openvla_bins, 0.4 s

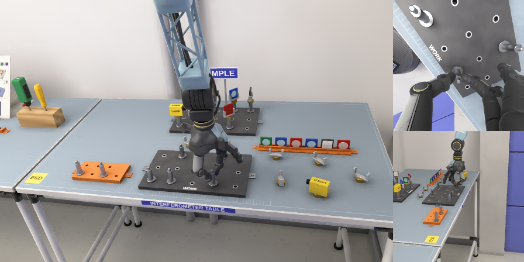R 48 128 1083, 14 82 56, 69 -49 54, 10, tips 0 -18 175, 30 95 176, 0 15 178, -30 100 174. Base. Camera 737, -10 -85 -52

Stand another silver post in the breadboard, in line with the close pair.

128 132 130 128 128 128 20 128 117 132 128 128 128 128 144 134 128 128 128 128 128 128
